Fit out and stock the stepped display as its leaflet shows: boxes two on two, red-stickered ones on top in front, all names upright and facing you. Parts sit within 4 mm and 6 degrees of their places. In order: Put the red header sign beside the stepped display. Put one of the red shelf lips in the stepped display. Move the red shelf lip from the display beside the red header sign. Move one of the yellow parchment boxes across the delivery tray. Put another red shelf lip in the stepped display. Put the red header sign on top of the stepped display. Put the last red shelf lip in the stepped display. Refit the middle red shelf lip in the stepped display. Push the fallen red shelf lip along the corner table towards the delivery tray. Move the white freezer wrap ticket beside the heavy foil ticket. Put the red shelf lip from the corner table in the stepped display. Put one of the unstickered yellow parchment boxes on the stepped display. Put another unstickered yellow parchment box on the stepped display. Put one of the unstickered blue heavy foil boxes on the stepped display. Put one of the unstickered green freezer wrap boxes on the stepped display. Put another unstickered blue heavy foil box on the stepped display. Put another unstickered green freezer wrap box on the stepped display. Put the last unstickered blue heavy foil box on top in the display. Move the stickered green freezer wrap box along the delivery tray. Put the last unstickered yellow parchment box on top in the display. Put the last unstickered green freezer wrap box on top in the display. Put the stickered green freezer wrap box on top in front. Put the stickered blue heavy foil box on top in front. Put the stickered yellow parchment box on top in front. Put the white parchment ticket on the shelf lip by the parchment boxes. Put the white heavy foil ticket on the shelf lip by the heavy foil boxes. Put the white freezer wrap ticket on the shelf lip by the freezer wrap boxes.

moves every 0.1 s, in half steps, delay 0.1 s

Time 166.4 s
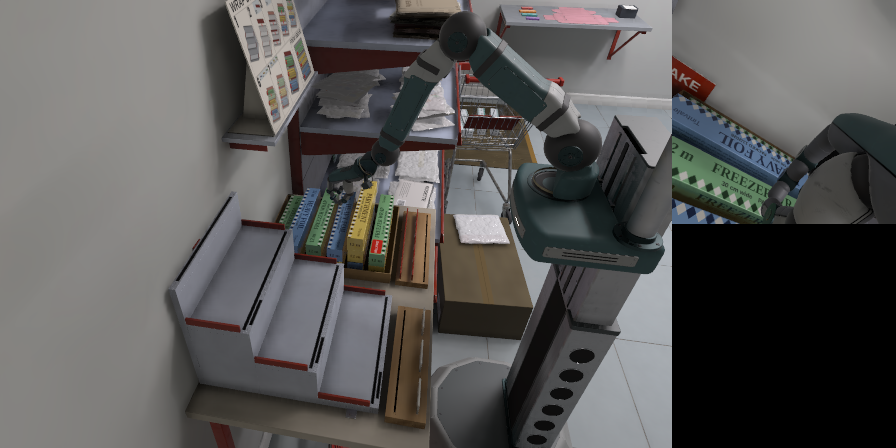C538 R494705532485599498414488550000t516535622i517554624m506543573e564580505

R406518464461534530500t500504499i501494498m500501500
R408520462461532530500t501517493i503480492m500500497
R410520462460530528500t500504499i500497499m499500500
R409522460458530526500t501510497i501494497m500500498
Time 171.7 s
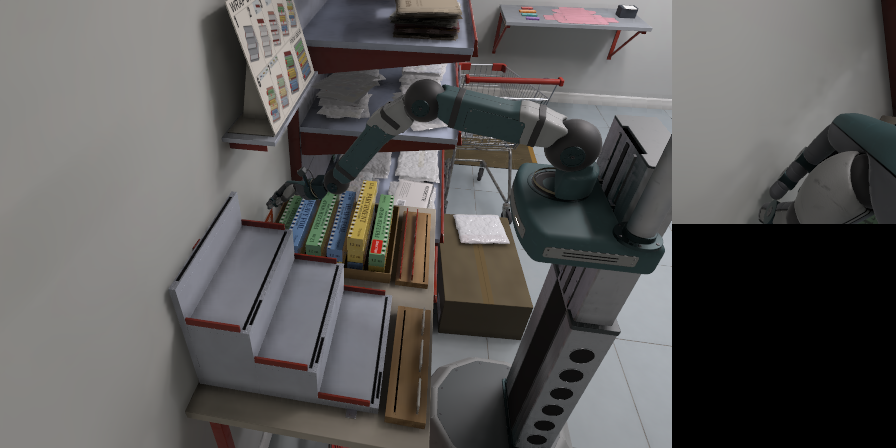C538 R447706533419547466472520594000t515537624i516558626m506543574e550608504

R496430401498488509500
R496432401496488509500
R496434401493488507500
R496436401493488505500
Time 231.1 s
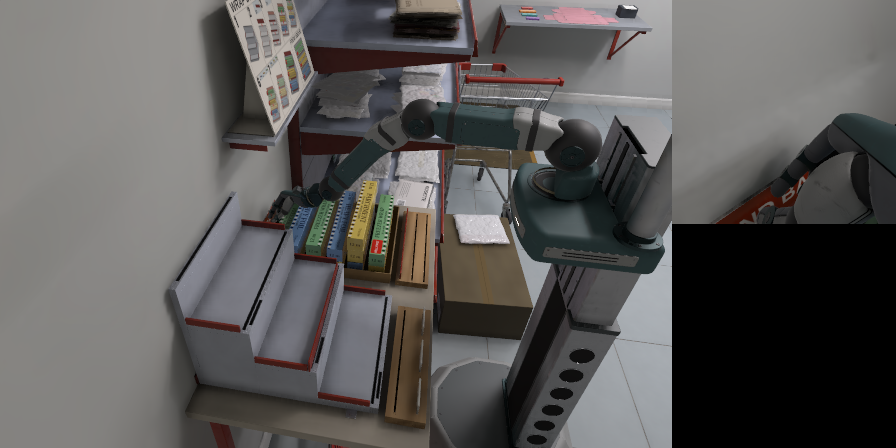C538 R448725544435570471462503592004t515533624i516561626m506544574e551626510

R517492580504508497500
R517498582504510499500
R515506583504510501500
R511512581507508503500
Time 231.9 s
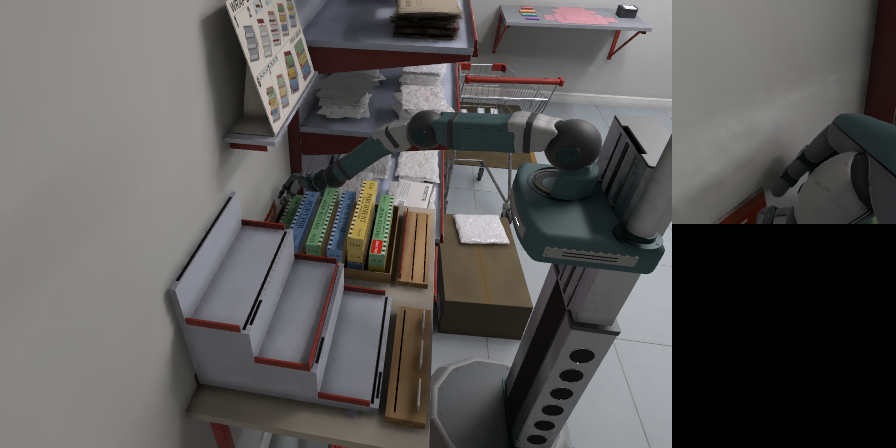C538 R450729572431570482472497596004t515533624i516561626m506544574e557642519

R495514507
hold
hold
hold
R496502501
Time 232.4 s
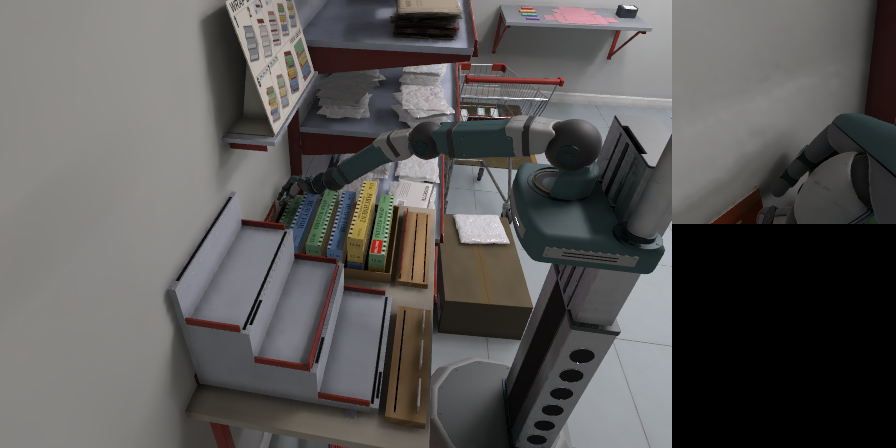C538 R450731573430569482472496596004t515533624i516561626m506544574e558646519

R492504499
R491504498
R495504497500498500500
R497500494
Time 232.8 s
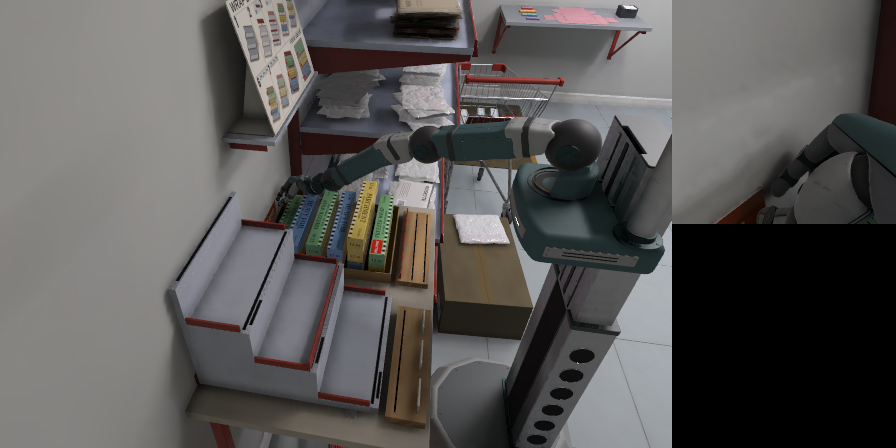C538 R448732573430569482472496596004t515533624i516561626m506544574e558650518

R499500492
R498500490
R498500490500498500500
R501500492
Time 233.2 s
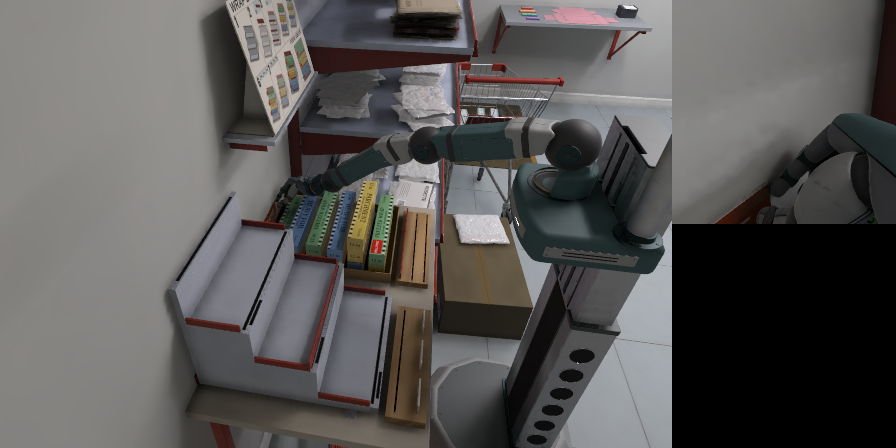C538 R448732571430569481471496596004t515533624i516561626m506544574e558649518

R502500491
R502500491500500498500
R505498493497500496500
R507498493497500494500
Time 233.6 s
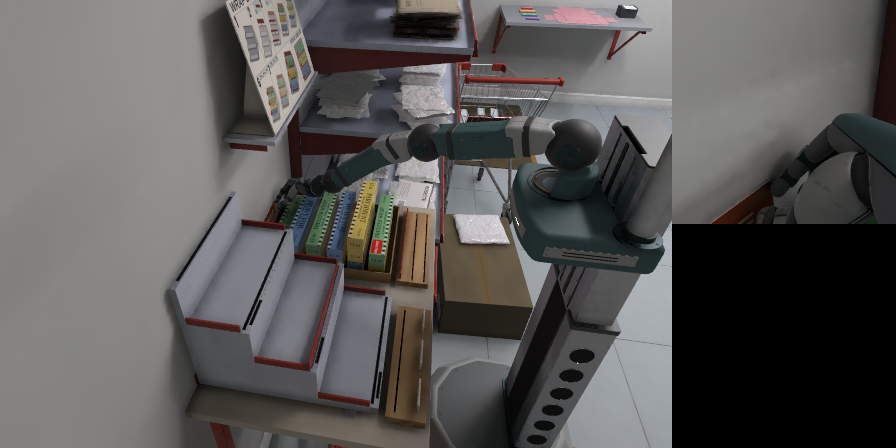C538 R449732569431570481470497595004t515533624i516561626m506544574e557646518

R509498492497500492500
R511500492494500489500
R511498494494500487500
R513502494494500487500
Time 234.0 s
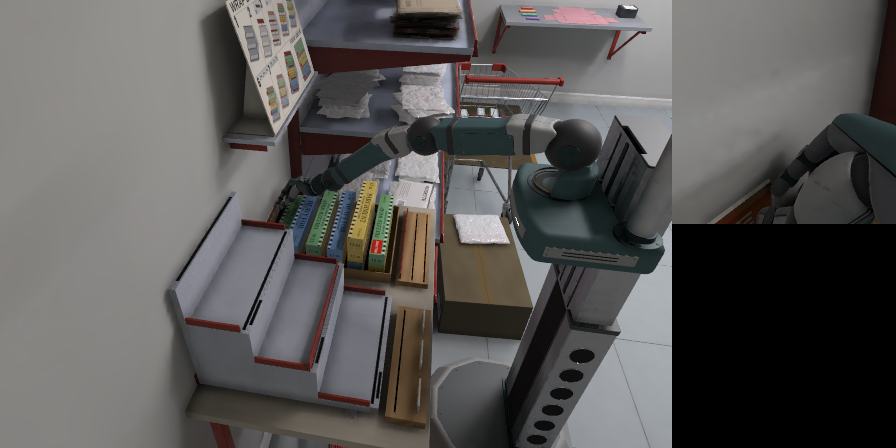C538 R451732568435573478470502595004t515533624i516561626m506544574e556641518

R511500494494500489500
R509502496494500491500
R506500497497500492500
hold
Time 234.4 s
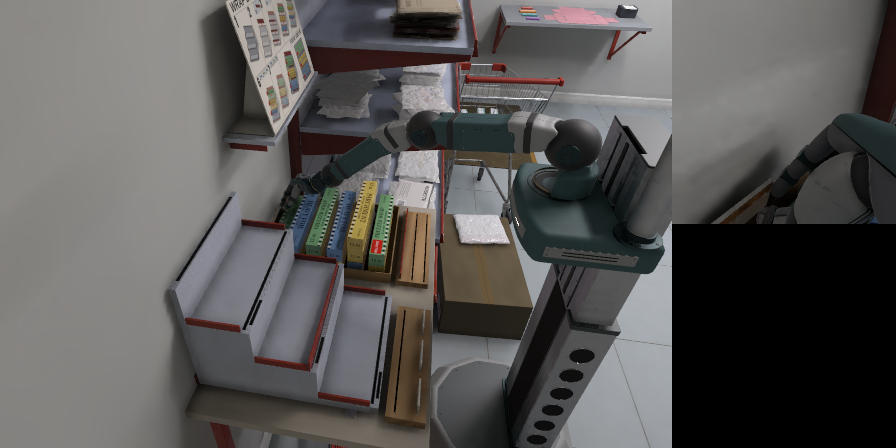C538 R453732567441576475471508595004t515533624i516561626m506544574e556638518

hold
hold
R507494505500500498500
R514484508501500496500
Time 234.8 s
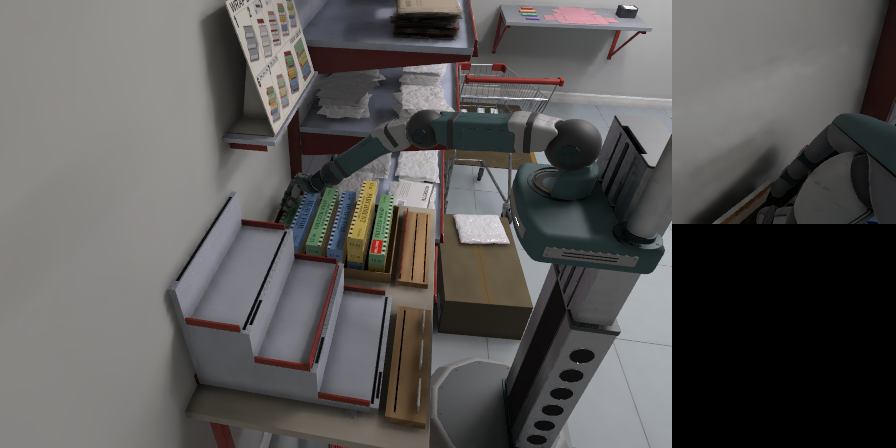C538 R453732566442577475470509595004t515533624i516561626m506544574e556637519

R513468504507494495500
R507458493517484495500
R498460478527472491500
R492468467532466488500
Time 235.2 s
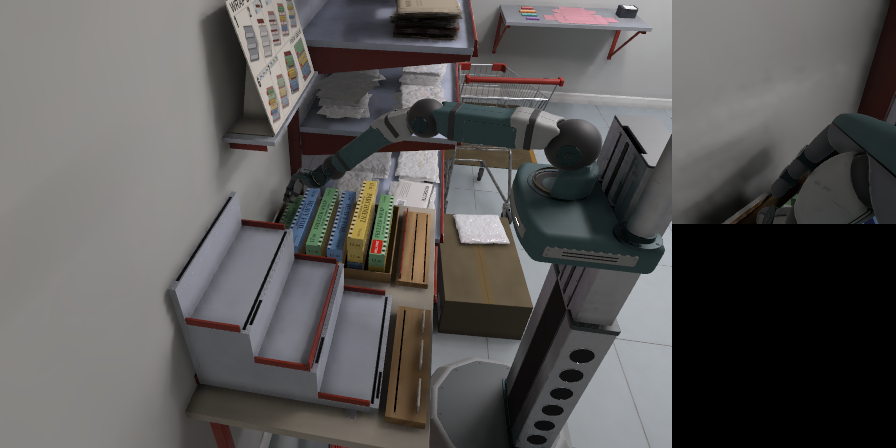C538 R456726567446581477464502593004t515533624i516561626m506544574e555626519

R487476462534462488500
R487482460536462487500
R488488457536462487500
R488490455538462487500
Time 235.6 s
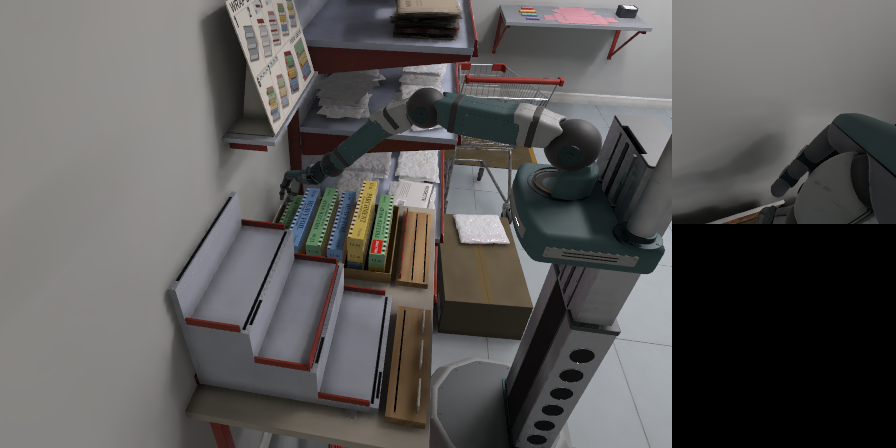C538 R454722559459590486440485578004t515533624i516561626m506544574e553621515

R490494455538462487500
R487492452539462489500
R489494449539462489500
R488496443537462491500
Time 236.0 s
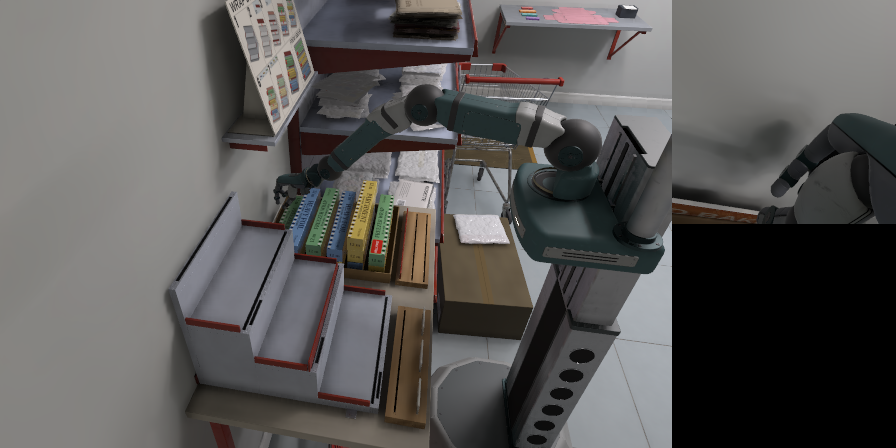C538 R452720551469595502419472552004t515533624i516561626m506544574e551618511

R486500433535464494500
R482506424530466497500
R481514428520474498500
R483522438511484502500
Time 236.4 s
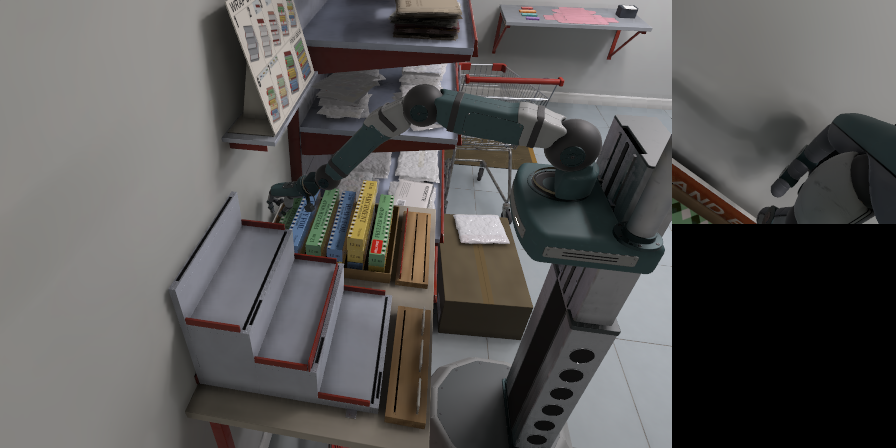C538 R449721538470594518409467523004t515533624i516561626m506544574e549617504

R484524458503492504500
R490524477501496504500
R494514491
hold
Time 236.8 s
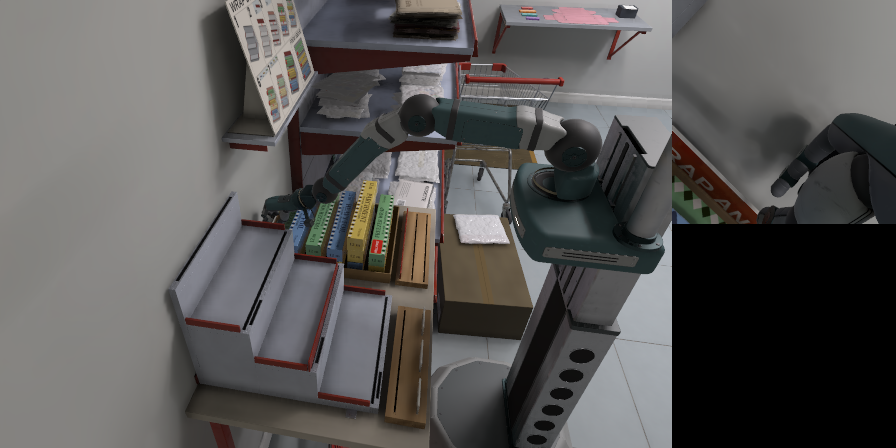C538 R446725531467593519408464517004t515533624i516561626m506544574e548622502

hold
R498512500490506502500
R494522503482512503500
R492528503486510503500
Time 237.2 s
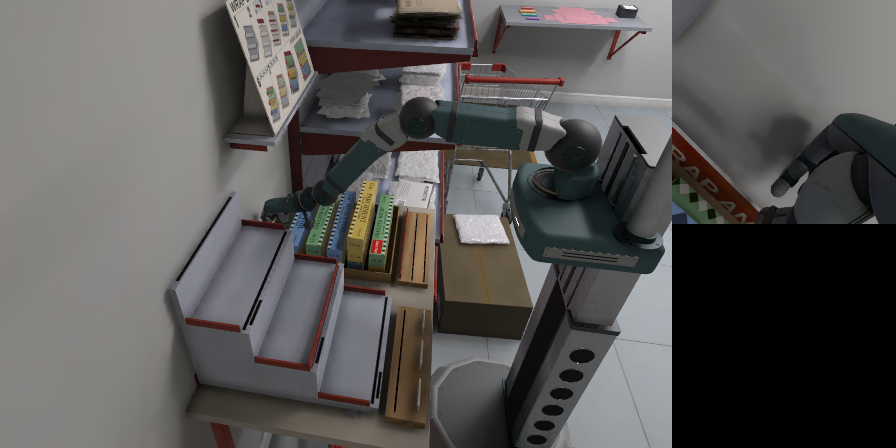C538 R446727530467593516409464521004t515533624i516561626m506544574e548624502

R491526504494504501500
R490526502
R492522501
R496514501
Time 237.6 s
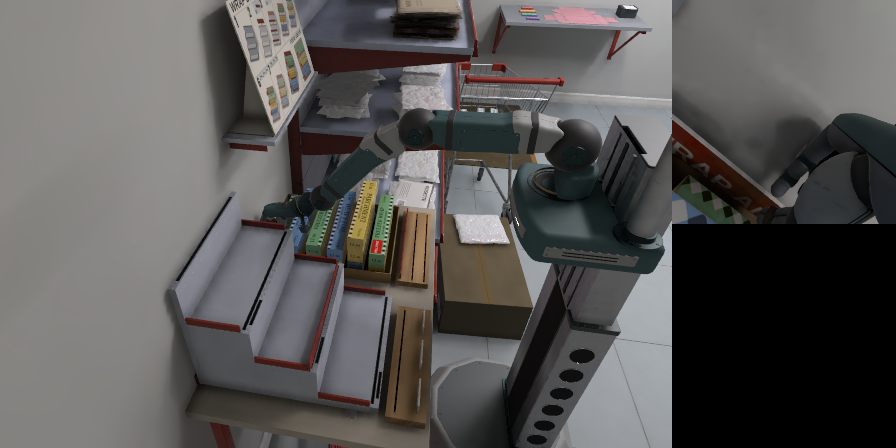C538 R444733531467594513410465525004t515533624i516561626m506544574e548632502

R498506500
hold
hold
hold
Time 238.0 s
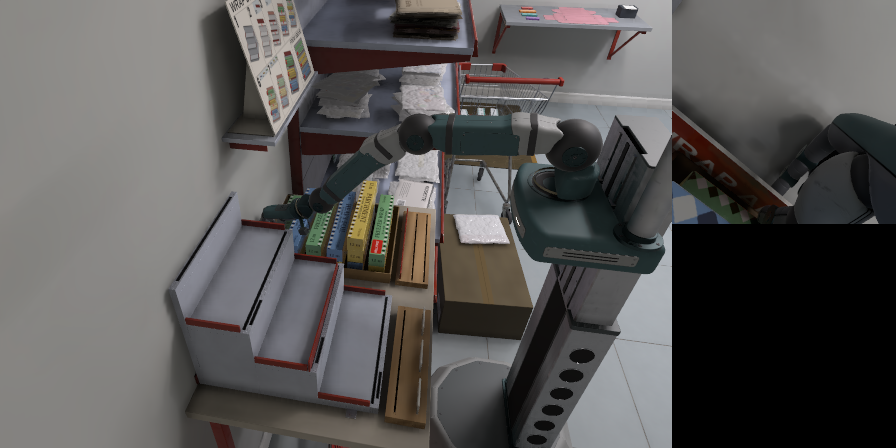C538 R443733531467593513410464525003t515534624i516561626m506544574e548633502

hold
Rt500502501i500494500
hold
Rt500503501i501494500
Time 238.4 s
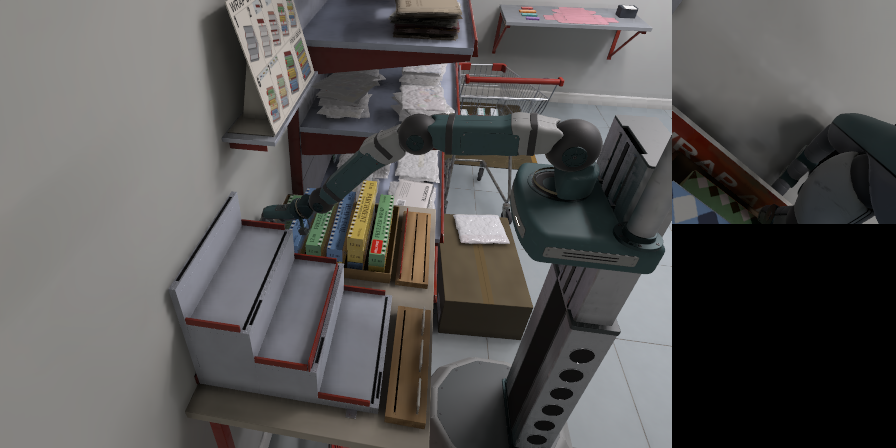C538 R443733531467593513410464525000t515536624i516558626m506544574e548633502

Rt500504500i501494499
R502500500t500505500i500499499
R502494500t500502499i500496499
R504486501t500505498i501491497m500500498
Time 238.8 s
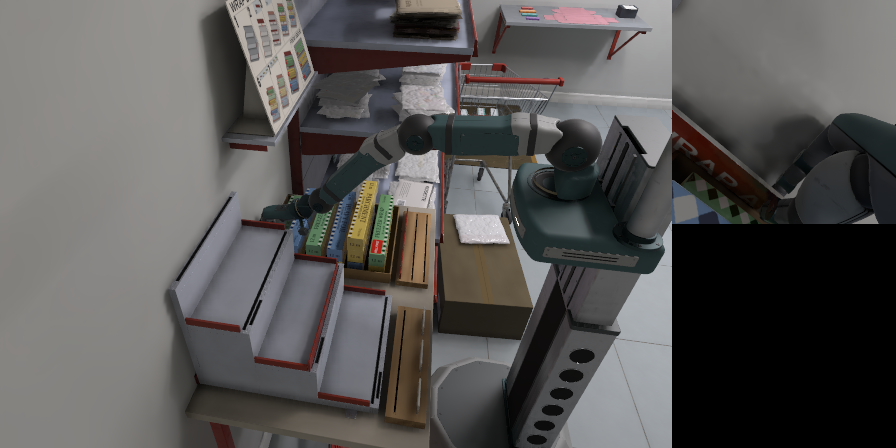C538 R444734531467593513410465525000t515540625i516556626m506544574e548632502

R507474503t501508497i502487496m500500497
R511468502t501510496i502488495m500500497
R513460504t501511496i502489496m500500497
R515456505502500498500m500500497
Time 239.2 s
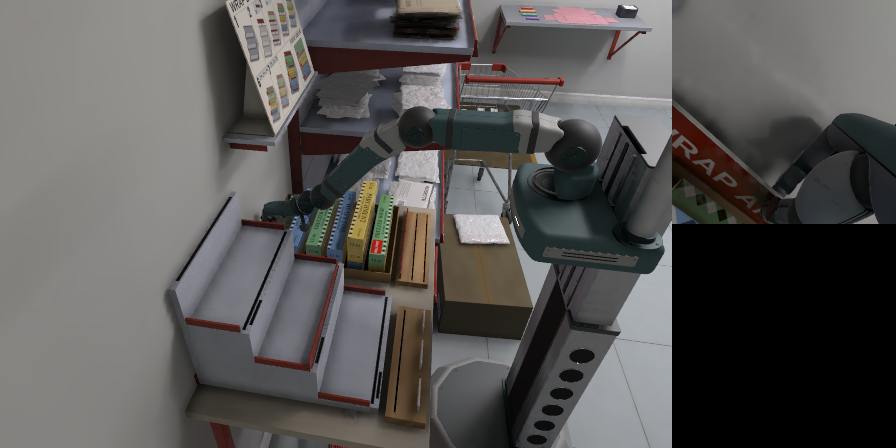C538 R445728531467593513410464525000t515539624i516553625m506544571e548624502

R517456505m500500497
R519460505m500500497
R519468505502500500500
R515474503m500500497
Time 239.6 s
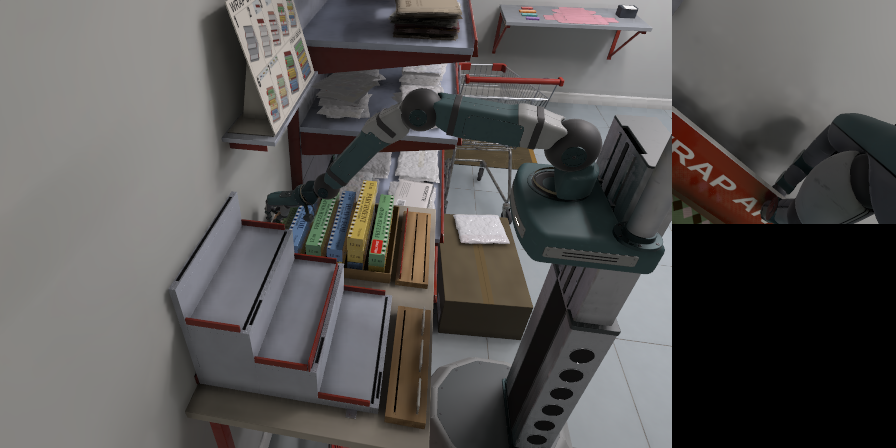C538 R449720532467593514410465525000t515540624i517553626m506544568e549614503

R509486502
Rm500500497
hold
hold
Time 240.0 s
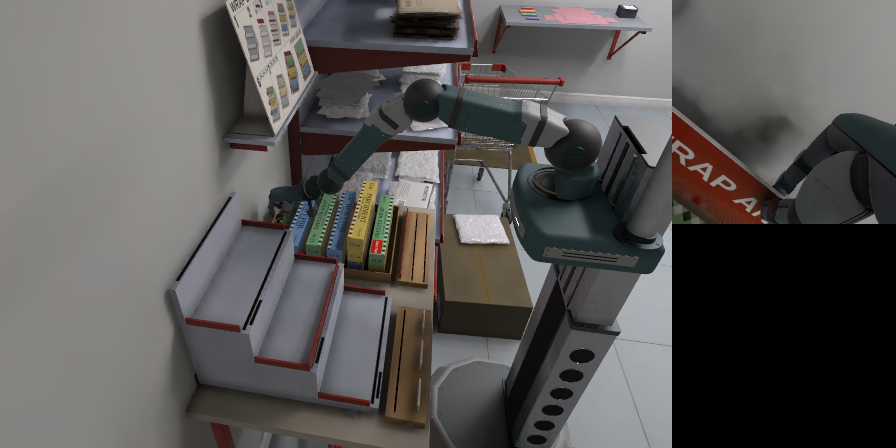C538 R450717532468593515410465525000t515540624i517553626m506544564e549612503

R509482502498502500500t502511496m500501499
R517464505498504502500
R526442509495506507500
R533426512492510512500
